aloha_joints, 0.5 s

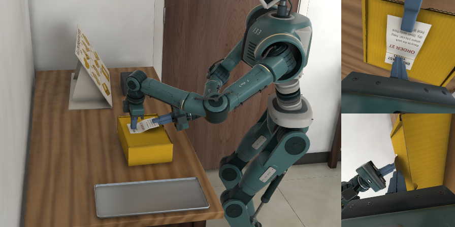R joints 41 -16 -84 69 -38 -65 -5, 485 237 98, 93 31 -21, -20 -6 -98, 0. L joints 59 38 -51 72 -110 90 -137, 567 264 90, 7 -19 -98, -31 93 -21, 0. Torso joints 404. Base. Camera 364 1872 976, 4 -89 -46, -100 -6 4
[1.021, 0.665, -0.889, 1.264, -1.927, 1.577, -2.396, 0.00, 0.712, -0.285, -1.474, 1.197, -0.660, -1.131, -0.089, 0.00, 0.404, 0.000, 0.000, 0.000]

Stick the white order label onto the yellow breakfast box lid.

[1.016, 0.661, -0.892, 1.253, -1.928, 1.570, -2.403, 0.00, 0.714, -0.286, -1.472, 1.193, -0.658, -1.128, -0.089, 0.11, 0.404, 0.000, 0.000, 0.000]
